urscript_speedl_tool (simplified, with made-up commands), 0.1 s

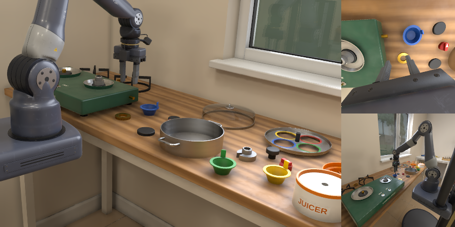R -134 367 1422, -1 100 0, 89 1 -46, 43. Base. Camera 1350, 2 33 94, 100 -5 0

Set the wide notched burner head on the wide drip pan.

speedl(in_tool([-0.059, 0.235, 0.019, 0.00, 0.00, 0.00]), a=5)
rq_move(156)
set_base([0.000, 0.000, 0.00])
